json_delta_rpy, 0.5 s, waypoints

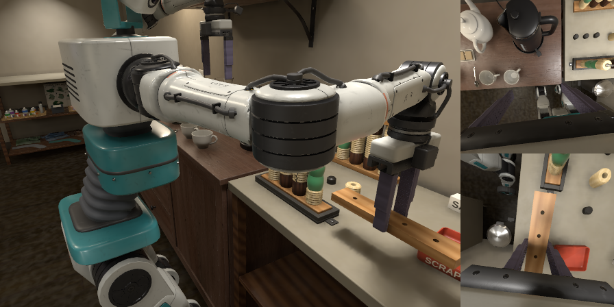R 370 -526 105, 0 0 -100, 100 -8 0, 47. L 400 140 314, 0 0 -100, 0 -100 0, 128. Base. Camera -153 -771 443, 51 78 -37, 83 -56 -2

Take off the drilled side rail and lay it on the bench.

{"right": {"position": {"x": -1.6, "y": -8.1, "z": -83.1}, "rotation": {"roll": -0.1, "pitch": -0.2, "yaw": -0.1}, "grip": 0.29}, "left": {"position": {"x": -0.1, "y": 1.0, "z": 0.3}}, "base": {"forward": -0.2, "left": 0.0, "turn_left": 0.0}}
